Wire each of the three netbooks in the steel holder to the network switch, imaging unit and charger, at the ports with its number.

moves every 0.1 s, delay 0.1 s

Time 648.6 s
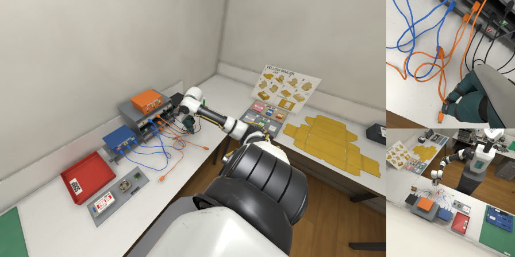C548 R499638367535586462439551560000t514542626i517551625m507545562r490543556l478542551e560599324 E450548

R499486498500500497500
hold
hold
hold
hold
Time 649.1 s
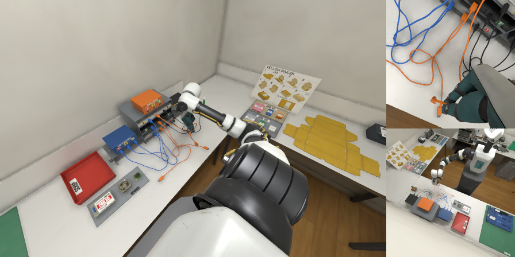C548 R499634367537585462440553560000t514542626i517551625m507545562r490543556l478542551e558600325 E450548

R499498499
hold
hold
hold
hold
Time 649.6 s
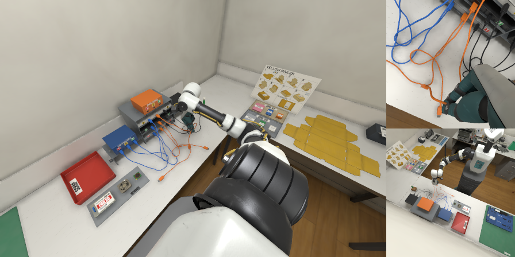C548 R499634367537585462440553560000t514542626i517551625m507545562r490543556l478542551e558600325 E450548

hold
hold
hold
hold
hold
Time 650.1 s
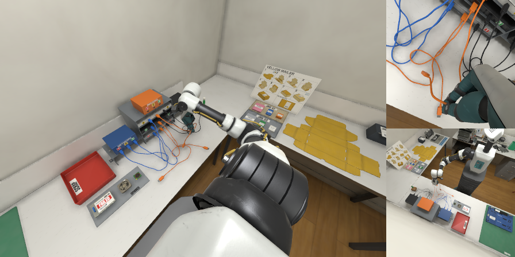C548 R499634367537585462440553560000t514542626i517551625m507545562r490543556l478542551e558600325 E450548

hold
hold
hold
hold
hold
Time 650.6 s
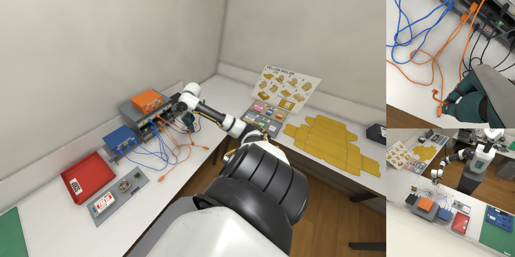C548 R499634367537585462440553560000t514542626i517551625m507545562r490543556l478542551e558600325 E450548

hold
hold
hold
hold
hold
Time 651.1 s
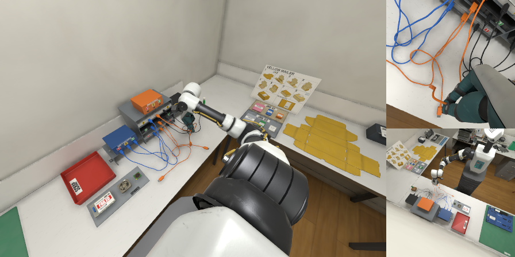C548 R499634367537585462440553560000t514542626i517551625m507545562r490543556l478542551e558600325 E450548

hold
hold
hold
hold
hold
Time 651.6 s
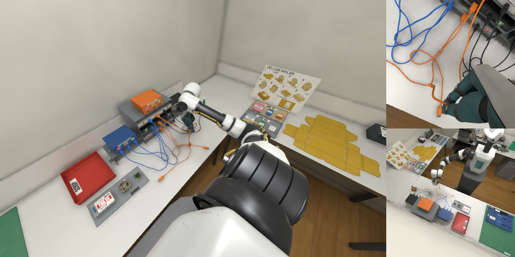C548 R499634367537585462440553560000t514542626i517551625m507545562r490543556l478542551e558600325 E450548

hold
hold
hold
B494504500
B484512500
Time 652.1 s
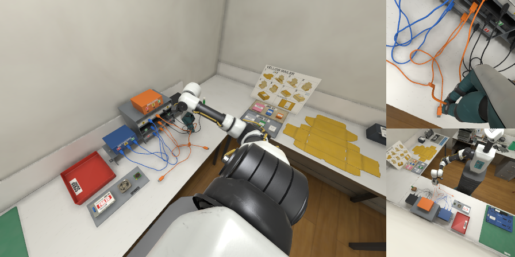C548 R499634367537585462440553560000t514542626i517551625m507545562r490543556l478542551e558600325 E450548

B473520500
B469523500
B473520500
B485511500
hold
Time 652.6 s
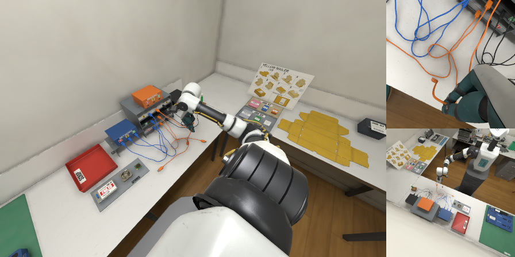C548 R498633368537585463440552560000t514542626i517551625m507545562r490543556l478542551e558599329 E450548

hold
hold
hold
hold
hold
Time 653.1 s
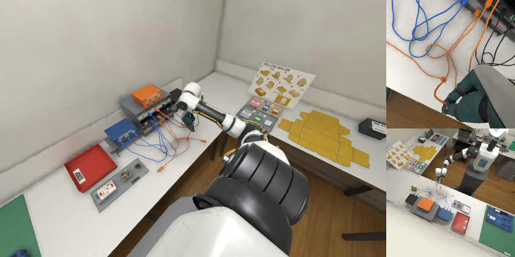C549 R499635366537585462440553560000t514542626i517551625m507545562r490543556l478542551e559600323 E450548

hold
hold
hold
hold
hold
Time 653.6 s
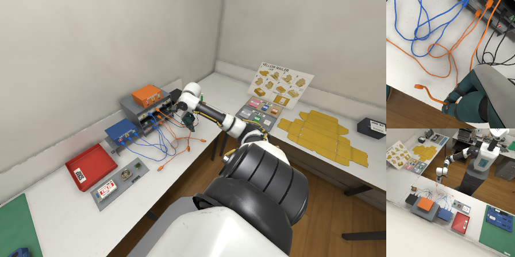C548 R499634367537585462440553560000t514542626i517551625m507545562r490543556l478542551e558600325 E450548

R500501496501504500500
R500503495501508501500
R501505494501511501500
R501504495501511501500
R501505495502511500500
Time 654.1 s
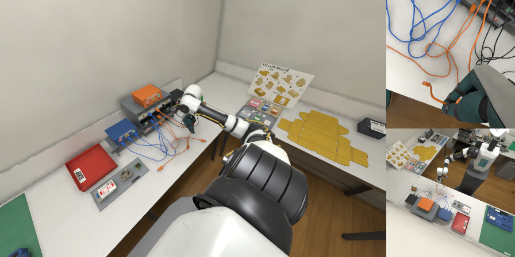C548 R499637365531586459448552568000t514542626i517551625m507545562r490543556l478542551e562597324 E450548

R501505495502510500500
R500505495501510501500
R501505496501511501500
R501506495501511501500
R501505495502510500500
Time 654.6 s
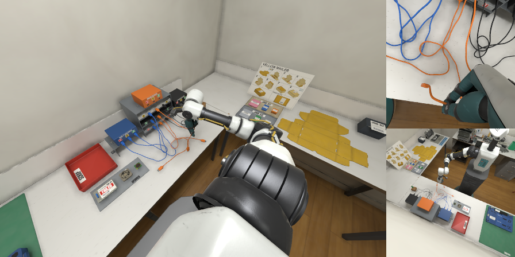C548 R499640363522587456461549578000t514542626i517551625m507545562r490543556l478542551e567595323 E450548

R500505495501510500500
R500505495501511501500
R500505495501511501500
R501505495502510500500
R500503496501506500500
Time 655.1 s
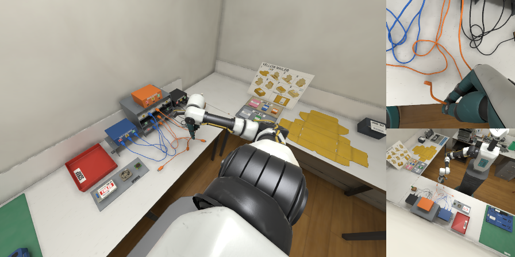C548 R500643361514588454474548584000t514542626i517551625m507545562r490543556l478542551e570593322 E450548

hold
hold
hold
R500500496499495499500
R502502492498490499500
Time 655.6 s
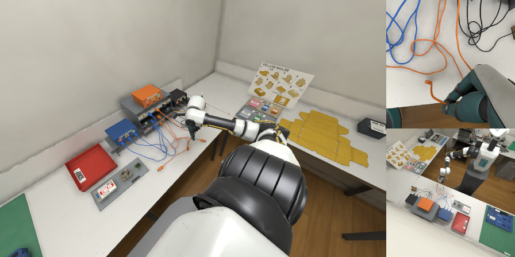C548 R500644360512588454477547585000t514542626i517551625m507545562r490543556l478542551e571593321 E450548

R503503489497488499500
R503503489497488499500
R502503490497488499500
R502504490497488499500
R501507494498492499500
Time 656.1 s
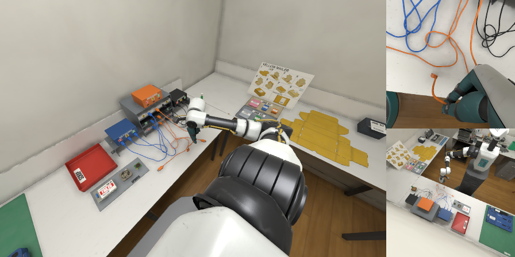C548 R502646356523586454461552576000t514542626i517551625m507545562r490543556l478542551e572591321 E450548

R500510499
R498511507500499500500
R497509512501498500500
R496508516
R496508516502497500500
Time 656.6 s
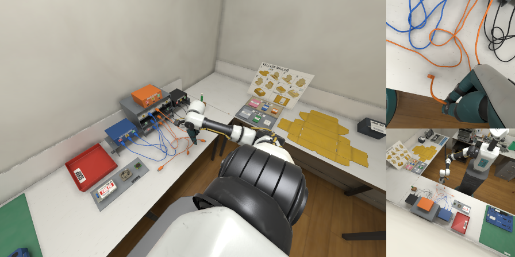C548 R502651358527585455456552573000t514542626i517551625m507545562r490543556l478542551e568600317 E450548

R497508516502495501500
R498509515503493502500
R498509515503492502500
R498509514503492502500
R498509514503492502500
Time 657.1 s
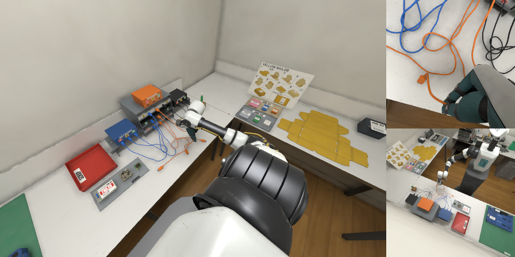C548 R501656367529587461448549570000t514542626i517551625m507545562r490543556l478542551e561607316 E450548

R499510514503492502500
R500510513502493503500
R501510512501493504500
R502509512501493505500
R503509511501493505500
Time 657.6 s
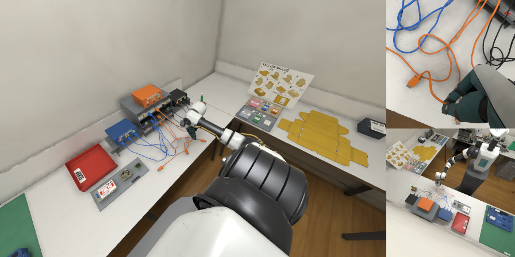C548 R502662374529590467436544563000t514542626i517551625m507545562r490543556l478542551e558609316 E450548

R503509511501494505500
R502510511501494505500
R502510511501493504500
R503510511501493504500
R503510511500495506500
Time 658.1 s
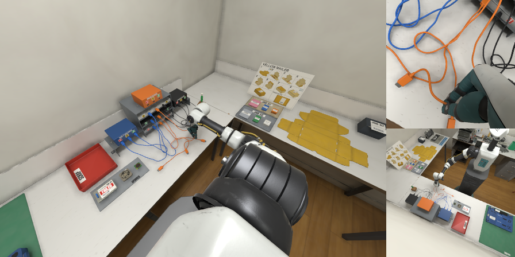C548 R503668381525593472425537555000t514542626i517551625m507545562r490543556l478542551e557608318 E450548

R505510511499497508500
R506511511499498509500
R506511511500498509500
R506511511500498508500
R505510510499498508500
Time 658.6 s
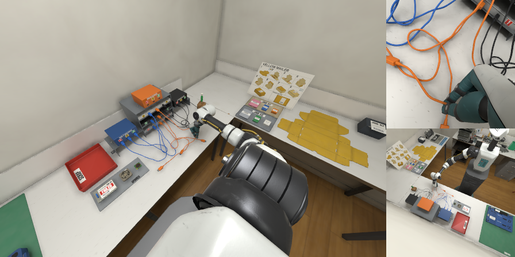C548 R505674387514595472418527551000t514542626i517551625m507545562r490543556l478542551e556607319 E450548

R503506506
hold
hold
hold
hold
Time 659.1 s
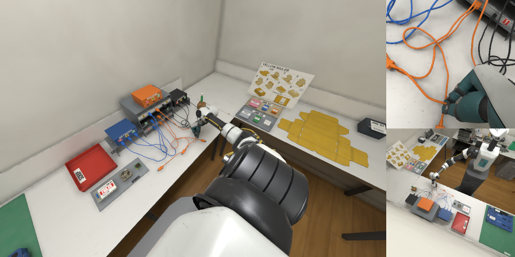C548 R506677389509595471416523549000t514542626i517551625m507545562r490543556l478542551e554606321 E450548

hold
hold
R501498498
hold
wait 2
R499493493500500497500
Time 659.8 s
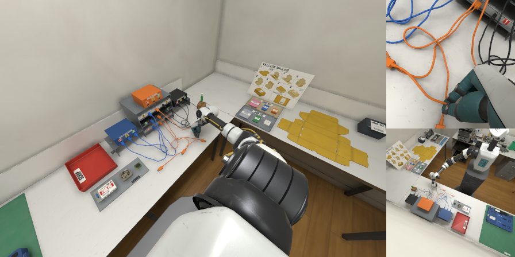C548 R507677389509595471416523549000t514542626i517551625m507545562r490543556l478542551e554606321 E450548

R499488487501501495500
R499485484501502494500
R499485484501502493500
R499485485500502493500
R499485484500502493500
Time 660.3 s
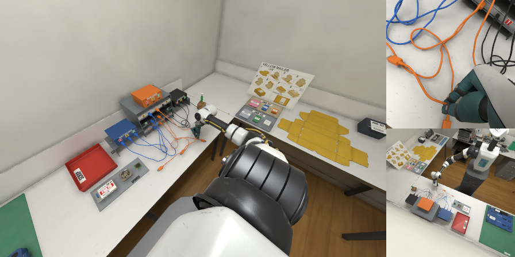C548 R507672384516595472419529551000t514542626i517551625m507545562r490543556l478542551e560605319 E450548

R499486484500502493500
R499486485500502493500
R498486485500503494500
R498486484499504494500
R498486484499504494500
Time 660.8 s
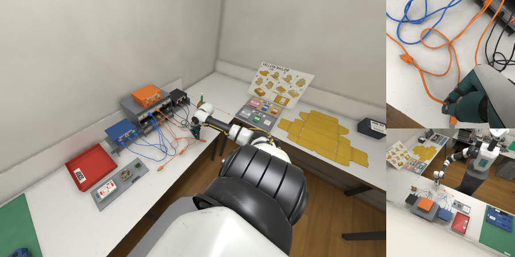C548 R507665376526592471425538555000t514542626i517551625m507545562r490543556l478542551e566602318 E450548

R499486485499504494500
R498486484498505494500
R498486484498505495500
R498486484499505495500
R498486484499504495500
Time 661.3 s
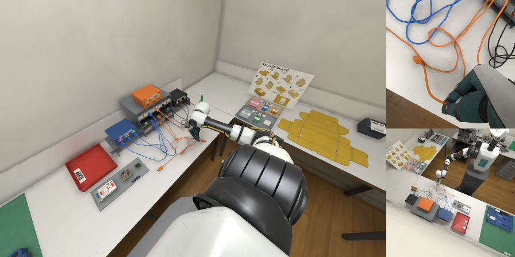C548 R507659368532589467434546559000t514542626i517551625m507545562r490543556l478542551e568600317 E450548

R498487484498504495500
R497487485497503496500
R497487485497503497500
R497487484498502498500
R497487483498502498500
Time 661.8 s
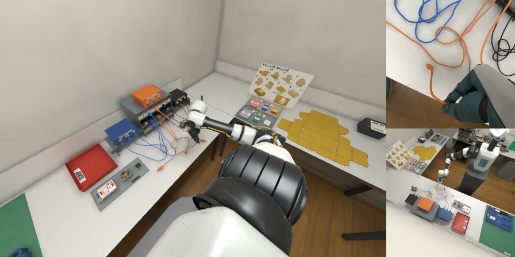C548 R506652360536585462442553562000t514542626i517551625m507545562r490543556l478542551e569599318 E450548

R498489485498502498500
R499498490
R501508497500500501500
R502512505501498502500
R504512510502497502500
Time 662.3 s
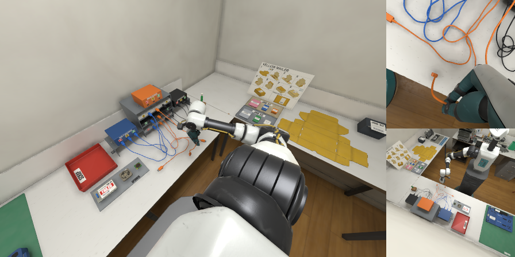C548 R506651355537584459444555562000t514542626i517551625m507545562r490543556l478542551e571596318 E450548

R505511513502496501500
R505511513502495502500
R504511513502495502500
R505511512503495503500
R504511512503495503500
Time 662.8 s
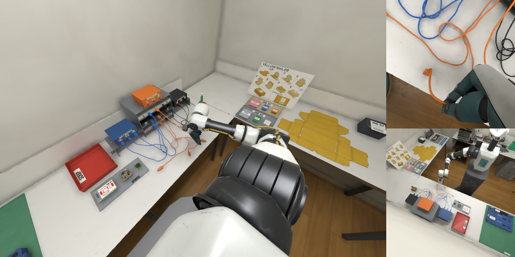C548 R509658362537586465437551559000t514542626i517551625m507545562r490543556l478542551e571598317 E450548

R504511513503495503500
R503512513503495503500
R504512513503495503500
R504511513502496505500
R504511514501497506500
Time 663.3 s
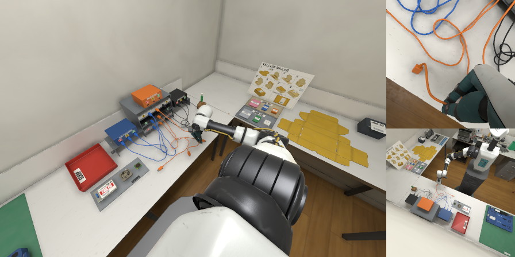C548 R511664368535589472430545556000t514542626i517551625m507545562r490543556l478542551e571599316 E450548

R505511514501497507500
R504511513501497507500
R504511514501496507500
R504511514500497507500
R504511513500498508500
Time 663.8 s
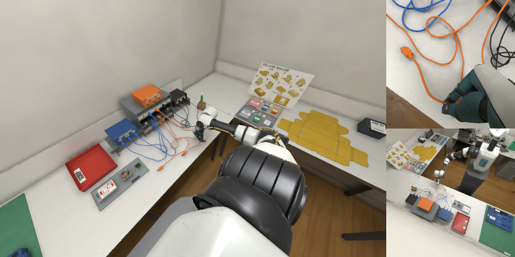C548 R513670376526593475422536552000t514542626i517551625m507545562r490543556l478542551e570599317 E450548

R504510513500499509500
R504510512499499509500
R504509511499499509500
R502505507
hold
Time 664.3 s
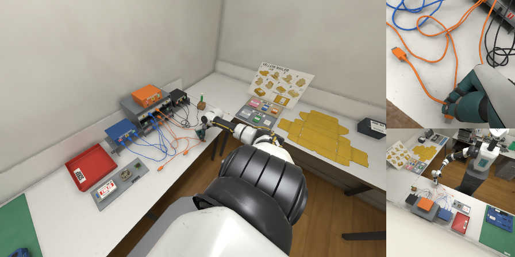C548 R515677383512596474416524549000t514542626i517551625m507545562r490543556l478542551e567600318 E450548

R499498500
hold
hold
Rt501510497i501492497m500499503r500499502l500499501
Rt501495499i499506500m500498507r500499503l501499502
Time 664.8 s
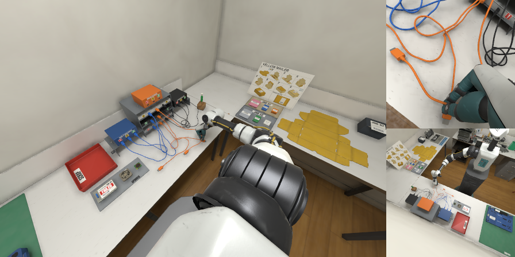C548 R515677384511596474416523549000t514541626i517551625m507545562r490543556l478542551e567600318 E450548

Rt501485499i498519501m500501508r500498508l501498507
Rt501483499i498518500m500500509r500499505
Rt500488499i499512499
Ri500503500r500500502l500499502
Rt500499500l500500502
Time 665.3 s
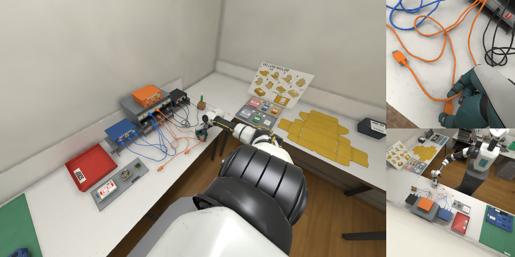C548 R515677384511596474416523549015t515526624i515568625m507544574r490541563l479540558e567600318 E450548

Ri500499500r500500502
Rr500500502
R499497499
R500492499
R500486499
R500477499
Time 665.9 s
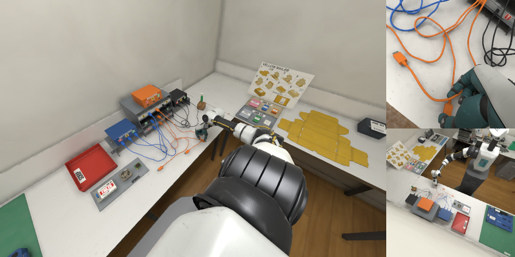C548 R515675384511596474416523549015t515525624i515568625m507544575r490540566l478540560e569598319 E450548

R497471498500500501500t500498500i500502500
R489472495499502502500
R478478490497504505500
R467490481495507508500
R459499474495509510500
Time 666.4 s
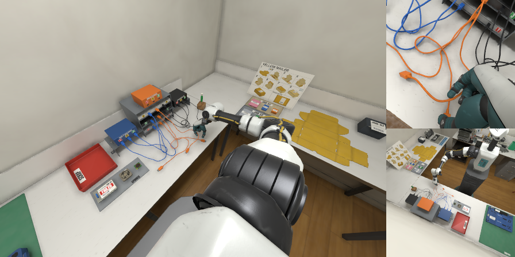C548 R507664380503595470417519553018t515524624i515569625m507544575r490540566l478540560e573589321 E450548

R455504468495510511500
R455504467495511511500
R457502466495510511500
R457501464495510512500
R459500462495510512500
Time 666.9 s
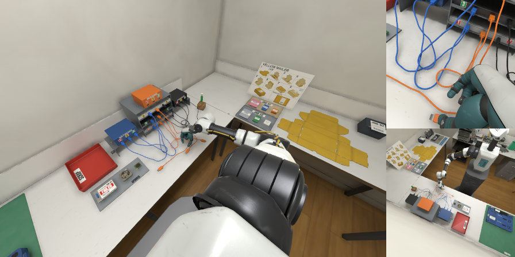C548 R486666365481591464424510565018t515524624i515569625m507544575r490540566l478540560e571601314 E450548

R461501461495511513500
R464503462495512513500
R469506465495513512500
R476511473495511510500
R483516481496508507500
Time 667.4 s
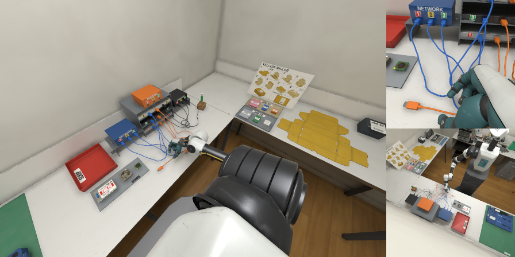C548 R467668347455581463438501579018t515524624i515569625m507544575r490540566l478540560e566618295 E450548

R490517490498505504500
R494514495
R498507498
hold
hold
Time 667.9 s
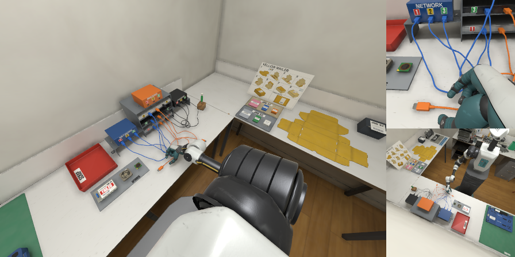C548 R464674343448578464443500582018t515524624i515569625m507544575r490540566l478540560e560625285 E450548

hold
hold
hold
R498500500
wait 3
R491504495500501500500
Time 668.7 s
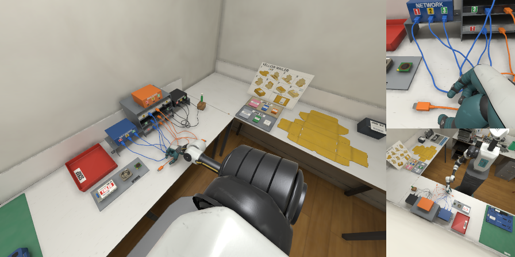C548 R463674343448578464443500582018t515524624i515569625m507544575r490540566l478540560e560625285 E450548

R484509491500502500500
R480511488500502500500
R481511488
R485512490500501500500
R489512493
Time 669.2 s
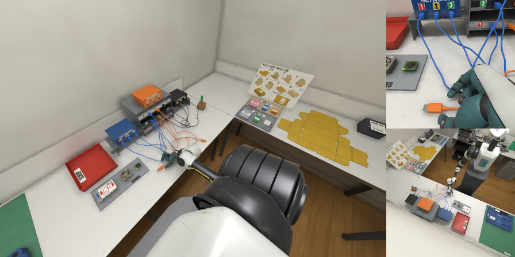C548 R456680339448578465445500583018t515524624i515569625m507544575r490540566l478540560e551630278 E450548

R494509496
R496505499
R498503499
hold
R500500499
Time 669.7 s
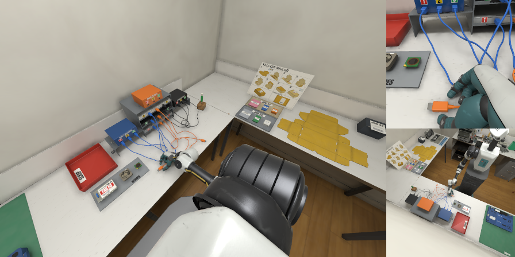C548 R454683337447577465445500584018t516524624i515569625m507544575r490540566l478540560e546632275 E450548

hold
Rt500505500i500496500
Rt499505500
Ri499495500
Rt499504500i500495500
Rt499504500i500495500
Rt500504500i501494500
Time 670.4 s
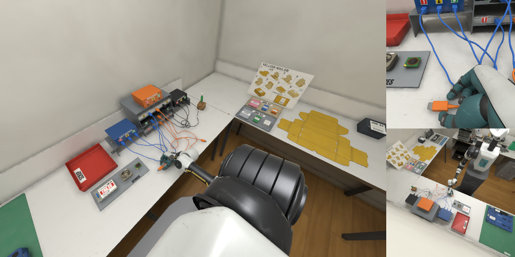C548 R454683337447577465445500584010t516529624i515564626m507544575r490540566l478540560e546632275 E450548

Rt499504500i500494500
Rt499505500i500496500
Rt500505498i501495498m500500499r500500499
Rt500510496i502490496m500500497r500500497l501500498
Rt501515495i503485494
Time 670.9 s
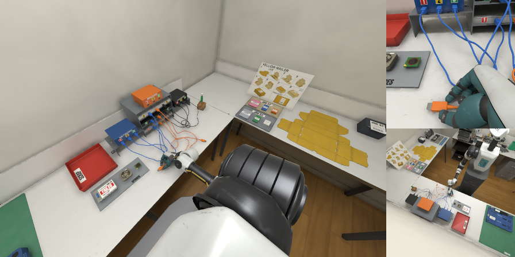C548 R454683337447577465445500584006t516531625i515560626m507544574r490540566l478540560e546632275 E450548

R499497499t499510497i501491497m500500497r500500497l501500497
R499494499t499506499i500495499m500500497r500500497
R498494500m500500497l500500498
Rm500500497r500500497l500500498
Rt501506498i501494498m500500497l500500498
